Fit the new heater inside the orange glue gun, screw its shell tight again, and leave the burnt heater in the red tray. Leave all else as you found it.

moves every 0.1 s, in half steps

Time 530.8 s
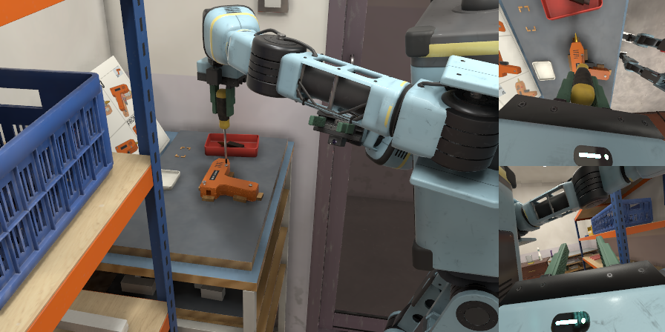C530 R540611493454458422414498551052e637662543 L484626539500600499593499463029e513572469

L503500497500386500500
L504500499500388500500
L506500501500388502500
L506500501500386502500
L506500501500386500500
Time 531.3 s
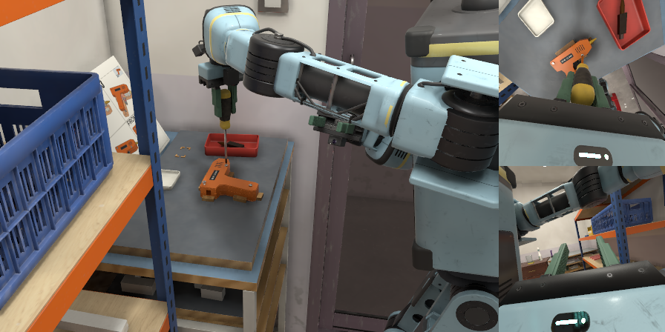C530 R540611493454458422414498551052e637662543 L486626539501600500577499564029e512571467

L505500503500386500500
L503500503500386500500
L503500505500386500500
L501498504500384500500
L501498504498386500500
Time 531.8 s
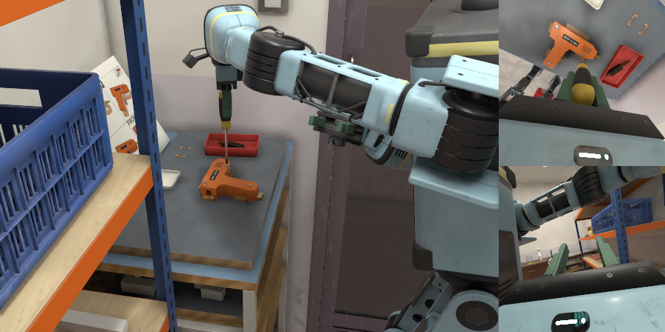C530 R540611493454458422414499551052e637662543 L486626540501600501479499598029e512570467

L499500504498390500500
L499506504500426502500
L500512502
L500512498500526500500
L501506496500570498500
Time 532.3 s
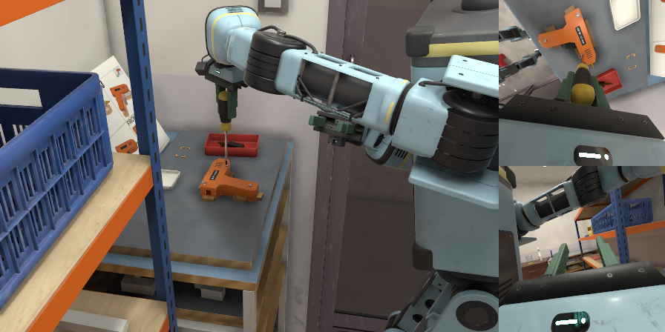C530 R540611493454458422414498551052e637662543 L486627540500600501438499579029e513570467

L501504496500590498500
L501504496500594500500
L499504496500596498500
L497504497500596498500
L497504497500596500500
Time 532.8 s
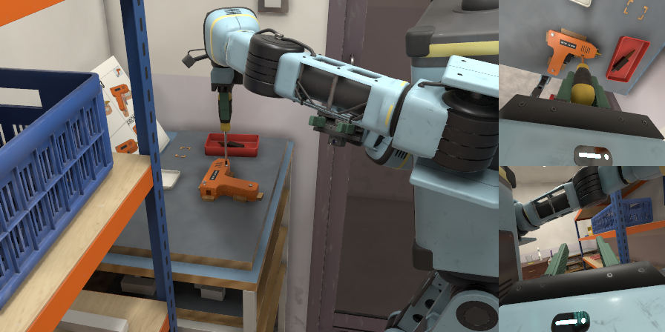C530 R540611493454458422414499551052e637662543 L486627539501600501520499598029e512571467

L497504497500592500500
L497504497500562498500
L500504498500526498500
hold
L500504500500502500500
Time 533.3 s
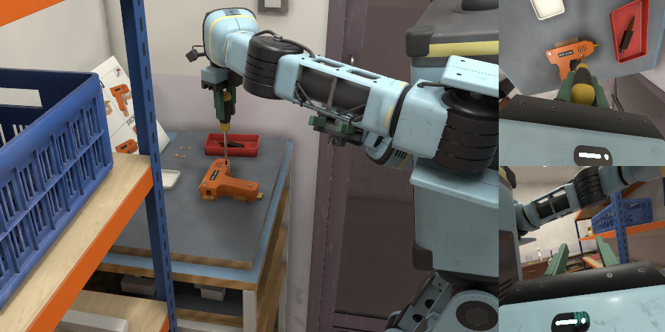C530 R540611493454458422414499551052e637662543 L486627539501600500561499579029e512572467

L500504500
L500504500500502500500
L500504500500522500500
L498506499500546498500
L498506499500558498500
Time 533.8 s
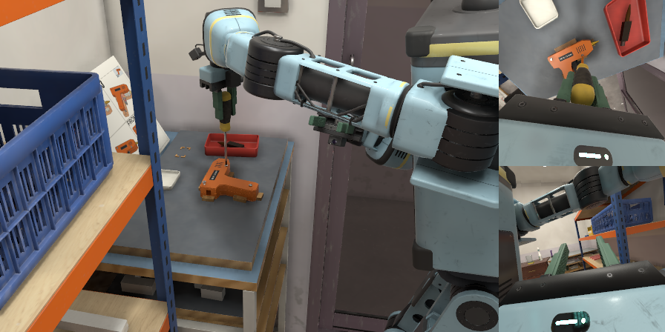C530 R540611493454458422414498551052e637662543 L486627539501600500574499567029e512572467

L498506499500562498500
L498506499500562500500
L498506500500560500500
L498506500500562498500
L496506501500562498500
